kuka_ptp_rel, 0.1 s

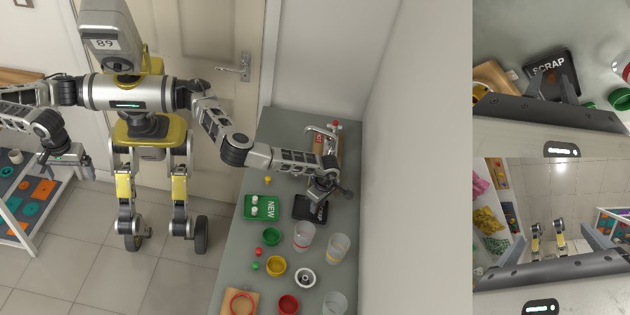R joints 120 34 -93 103 -63 98 -110, 388 -111 258, 0 0 -100, 0 -100 0, 110. L joints 96 24 105 73 79 75 129, 307 643 34, 0 0 -100, 70 -72 0, 34. Torso joints 387. Camera 1116 371 1190, -66 -1 -75, -3 100 2

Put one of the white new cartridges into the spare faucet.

L: PTP_REL {A1 0.19, A2 -0.03, A3 -0.20, A4 0.03, A5 -0.12, A6 0.17, A7 0.01}
